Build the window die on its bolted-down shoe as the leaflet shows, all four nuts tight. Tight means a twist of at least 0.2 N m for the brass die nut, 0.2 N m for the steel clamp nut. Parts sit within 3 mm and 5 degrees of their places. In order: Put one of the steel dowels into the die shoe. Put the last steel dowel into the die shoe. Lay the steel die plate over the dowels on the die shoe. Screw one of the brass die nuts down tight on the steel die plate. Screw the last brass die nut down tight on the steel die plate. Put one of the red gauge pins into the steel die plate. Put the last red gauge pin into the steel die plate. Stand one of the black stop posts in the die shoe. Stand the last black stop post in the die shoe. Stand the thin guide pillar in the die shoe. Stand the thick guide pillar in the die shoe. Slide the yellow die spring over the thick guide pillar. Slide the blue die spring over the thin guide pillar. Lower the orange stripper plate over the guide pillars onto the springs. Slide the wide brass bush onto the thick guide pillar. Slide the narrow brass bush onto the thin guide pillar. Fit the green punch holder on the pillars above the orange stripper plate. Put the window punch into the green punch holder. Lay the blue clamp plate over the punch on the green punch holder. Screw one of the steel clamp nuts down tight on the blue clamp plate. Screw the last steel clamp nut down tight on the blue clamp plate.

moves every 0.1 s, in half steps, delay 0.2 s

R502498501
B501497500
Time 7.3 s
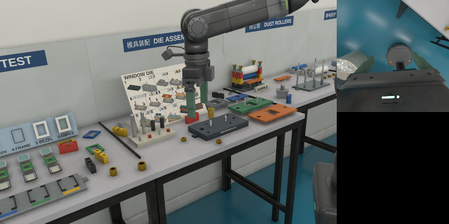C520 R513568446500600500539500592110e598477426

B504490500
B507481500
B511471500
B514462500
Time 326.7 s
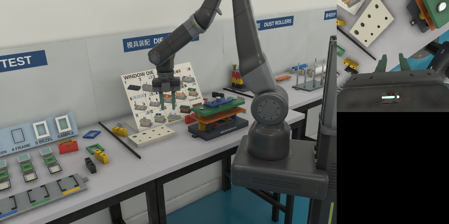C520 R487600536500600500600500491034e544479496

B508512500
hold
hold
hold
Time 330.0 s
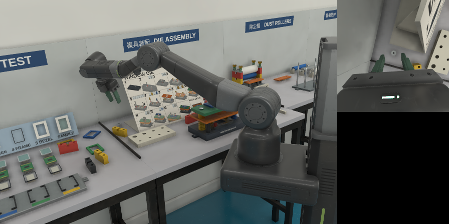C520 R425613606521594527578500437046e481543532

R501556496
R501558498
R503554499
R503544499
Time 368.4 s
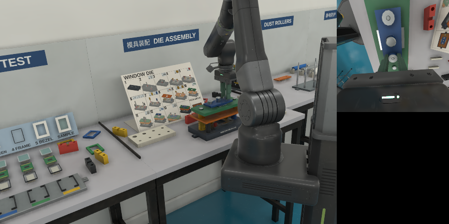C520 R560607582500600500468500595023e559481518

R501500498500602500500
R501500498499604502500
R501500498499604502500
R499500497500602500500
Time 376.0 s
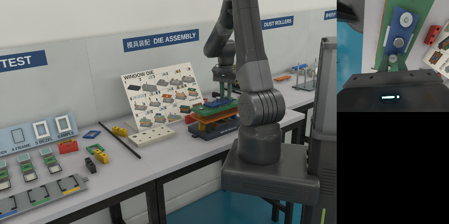C520 R560607582500600500435500576023e559481518

R501500498500606500500
R501500498499606502500
R501500498499606502500
R499500497500606500500
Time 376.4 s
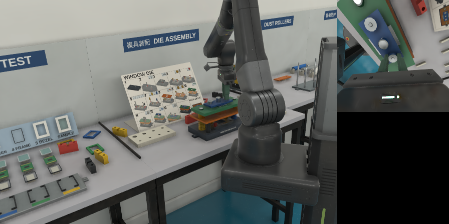C520 R560607582500600500509500600023e559481518

R499500497500606500500
R499500497500608500500
R499500497500608500500
R499500497500606500500
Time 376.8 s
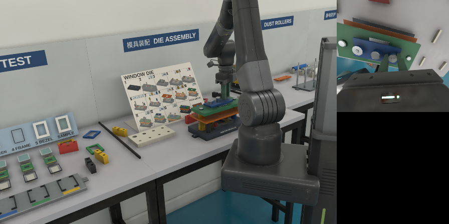C520 R560607583500600500579500562023e559481518

R499500497500606500500
R499500497500606500500
R499498497500606500500
R499500497500606500500
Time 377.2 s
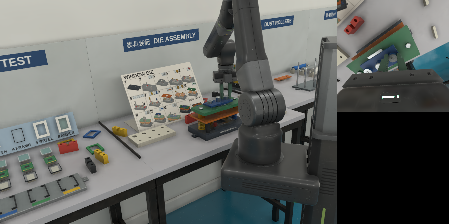C520 R560607583500600500599500486023e559481518

R499500497500600500500
R499498497500564500500
hold
hold
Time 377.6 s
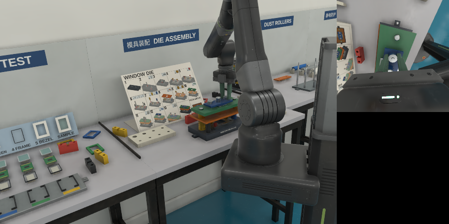C520 R560607582501600500570499428023e559481519

hold
R499498497500504500511
hold
hold
hold
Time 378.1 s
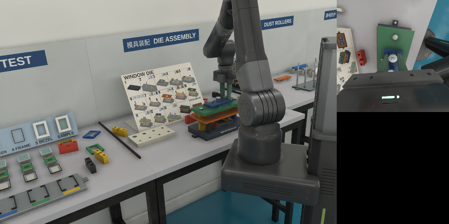C520 R560607582501600500568499427023e559481519

hold
hold
R501500498
hold
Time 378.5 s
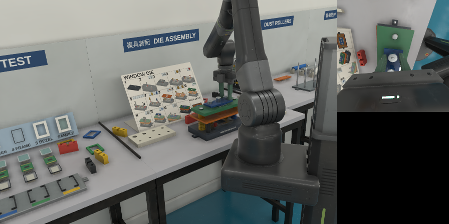C520 R560607582501600500568499426034e559481518

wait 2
R495456496502494501500
R488418492502488501500
R479432482500478500500
R469472480498468499500
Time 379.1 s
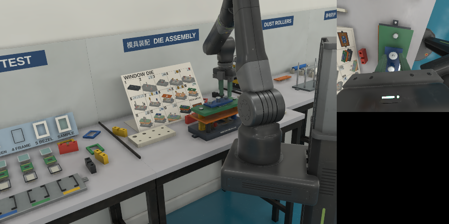C520 R558598582500600501571500429034e560479511

R463494478500462500500
R463500478500462500500
R464502476500462500500
R464504476500462500500
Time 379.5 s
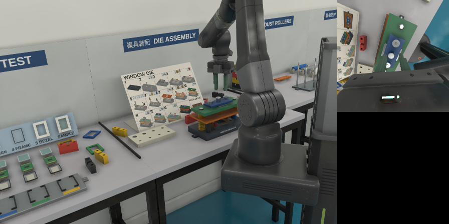C520 R551595577501600500587500450034e559477506

R464506476499464502500
R464508476499464502500
R468524478500466500500
R473540482500472500500
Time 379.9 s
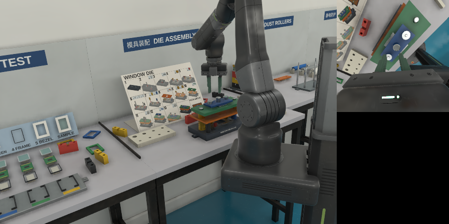C520 R543596573500600500597500477034e557477504

R484548490500484500500
R495544496500494500500
R501528498
R501508498
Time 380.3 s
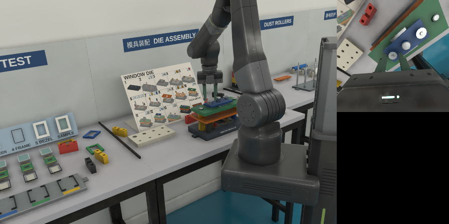C520 R539606570501600500600499491034e553479509

hold
R501498498500500500466
hold
hold
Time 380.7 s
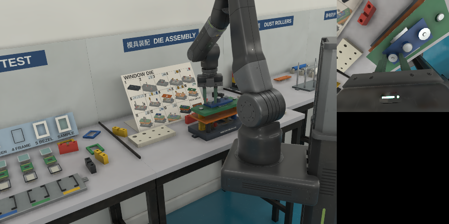C520 R540607570500600500600500491034e553479510

hold
hold
hold
hold
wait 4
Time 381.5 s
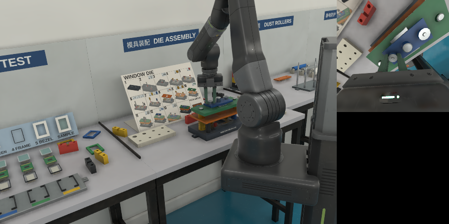C520 R539607570500600500600500491023e553479510

hold
R499498497500536500500
R499498497500564500500
R499498497500548500500
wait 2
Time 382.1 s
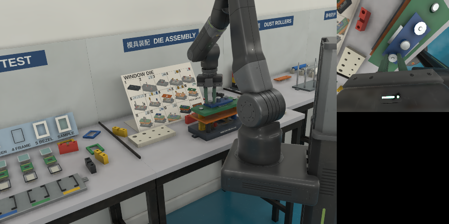C520 R539607570501600500593499464023e552479510

hold
R501498498502502501511
hold
R501498498500502500500
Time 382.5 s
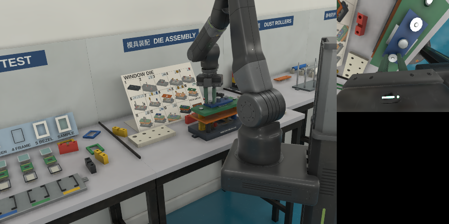C520 R539607570500600500592500461023e553479510

hold
hold
hold
hold
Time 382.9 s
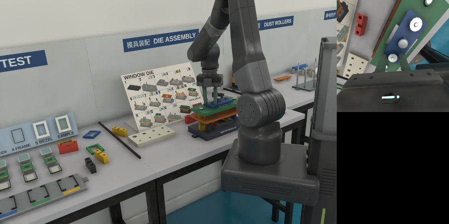C520 R539607570500600500592500461034e553479510

hold
R501464498
R501428496500500500521
R507416487
R509422480500500500540
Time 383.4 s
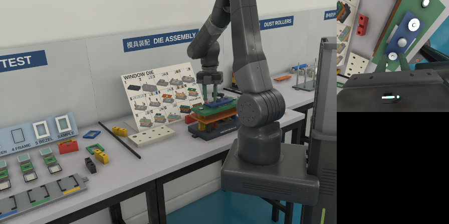C520 R540599570500600500592500460034e556477504

R512432479500500500540
R512442477500500500540
R512448477500500500523
R512450477500500500514
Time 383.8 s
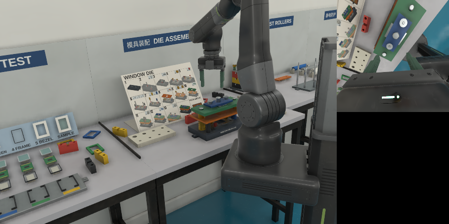C520 R542584566500600500592500460096e563474491

R511460481
R507470486
R503484492
hold
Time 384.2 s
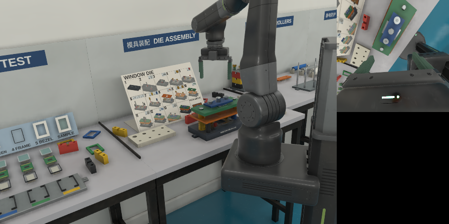C520 R545575562500600501592500460110e567474482

hold
hold
hold
hold
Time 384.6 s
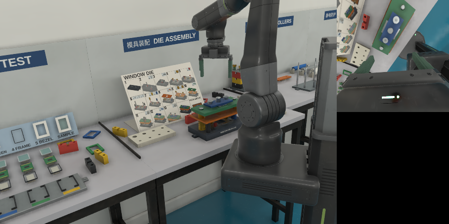C520 R545575561500600500592500460110e567474482

hold
hold
hold
hold
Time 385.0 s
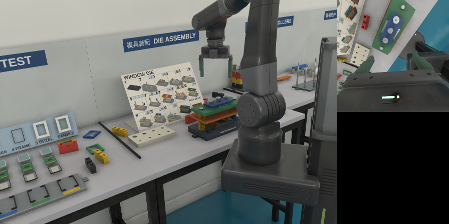C520 R545575562500600500592500460110e567474482

hold
hold
hold
hold
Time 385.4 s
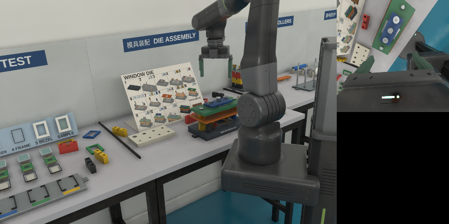C520 R545575562500600500592500460110e567474482

done
